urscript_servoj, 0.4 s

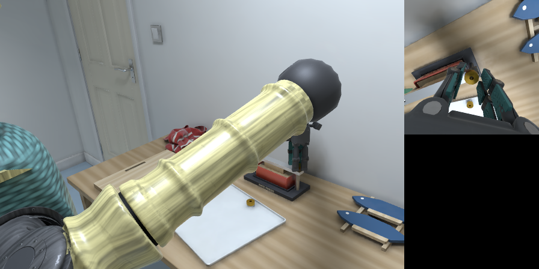R joints 112 17 45 67 -53 -67 -101, 937 -118 129, 0 -1 -100, -70 -71 1, 36. Torso joints 559. Base. Camera -14 -638 730, 64 66 -41, 69 -72 -9
servoj([1.9521, 0.2889, 0.7875, 1.1743, -0.9295, -1.1693, -1.7644])
rq_move(174)
set_torso([0.559])
set_base([0.000, 0.000, 0.0000])

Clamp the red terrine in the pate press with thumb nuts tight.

servoj([1.9428, 0.2951, 0.8057, 1.1719, -0.9477, -1.1788, -1.8455])
rq_move(210)
set_torso([0.560])
